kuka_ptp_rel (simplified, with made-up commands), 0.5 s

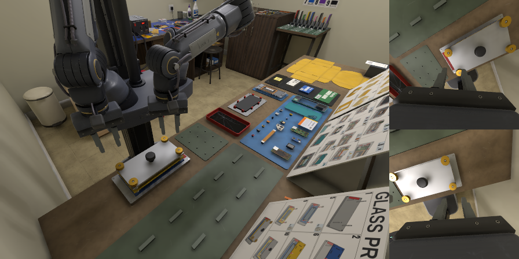R joints -58 28 -83 129 15 40 157, 316 -287 147, 1 0 -100, -17 -99 0, 35. L joints -11 65 54 93 -63 76 -125, 375 -110 138, 0 0 -100, -54 -84 0, 35. Torso joints 512. Base. Camera 755 -377 533, -54 54 -65, 70 72 1

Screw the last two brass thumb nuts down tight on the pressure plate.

R: PTP_REL {A1 -11.51, A2 2.14, A3 -14.14, A4 0.78, A5 2.32, A6 6.30, A7 -4.51}
L: PTP_REL {A1 -3.08, A2 -5.48, A3 4.63, A4 8.11, A5 4.82, A6 0.77, A7 9.20}
